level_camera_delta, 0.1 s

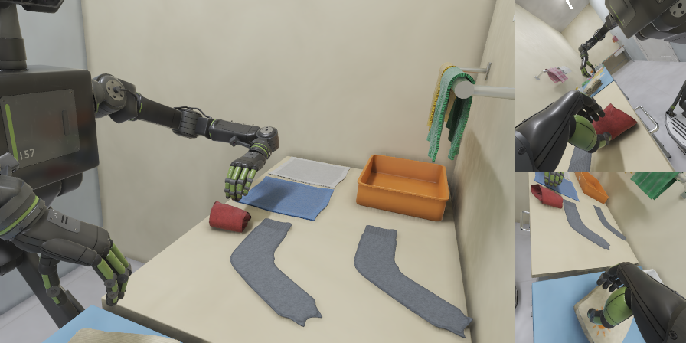R -222 348 431, 1 100 0, 93 -1 37, 48, tips 15 15 124, 21 78 126, 4 78 125, -13 79 121, -27 81 109. L -42 408 931, -19 87 -45, 37 49 79, 30, tips 15 -24 125, 21 -69 125, 4 -69 125, -13 -69 122, -28 -72 109. Base. Camera 1293, 2 34 94, 100 -5 0

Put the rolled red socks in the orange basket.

R500500500500500500501t500500500i500500500m500500500r500500500l500500500 L500487500516499493501t500500500i500500500m500500500r501500499l500500500 B500500500
